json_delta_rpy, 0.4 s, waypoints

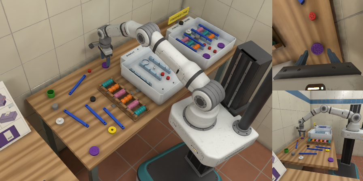R 218 -698 43, 0 1 -100, -2 -100 -1, 66. Base. Camera 796 485 1255, -38 -54 -75, -85 51 7

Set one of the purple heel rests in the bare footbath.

{"arm": {"position": {"x": 1.4, "y": 1.9, "z": -27.2}}, "base": {"forward": 0.1, "left": 0.0, "turn_left": 0.0}}
